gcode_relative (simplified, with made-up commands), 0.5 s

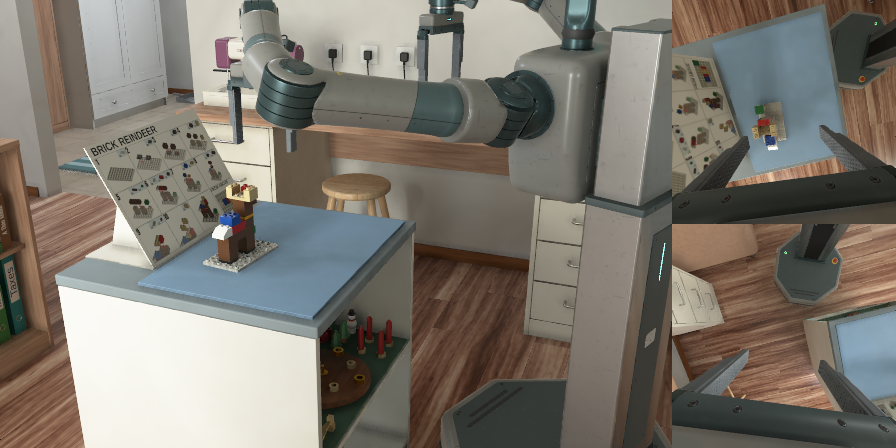R 507 -127 330, 0 0 -100, 0 100 0, 128. L 506 473 274, 1 1 -100, -96 -28 -1, 128. Camera -719 1439 685, 67 -65 -36, -70 -72 -2

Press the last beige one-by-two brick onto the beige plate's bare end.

T2 G91 G1 X-7.6 Y-4.5 Z1.0
